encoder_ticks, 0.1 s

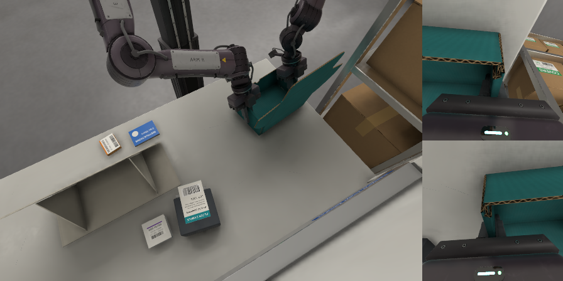R joints 55 21 -102 91 -48 -55 146, 428 -31 37, 42 -2 -91, 4 100 -1, 9. L joints 68 46 -122 101 -23 -39 126, 438 199 30, 41 -2 -91, 4 100 0, 9. Torso joints 931. Base. Camera 710 -378 734, -38 23 -90, 61 79 -6
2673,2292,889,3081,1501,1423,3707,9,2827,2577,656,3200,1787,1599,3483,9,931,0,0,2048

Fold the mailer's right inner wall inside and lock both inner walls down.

2670,2288,885,3070,1509,1425,3703,7,2822,2575,647,3197,1812,1594,3470,7,931,0,0,2048
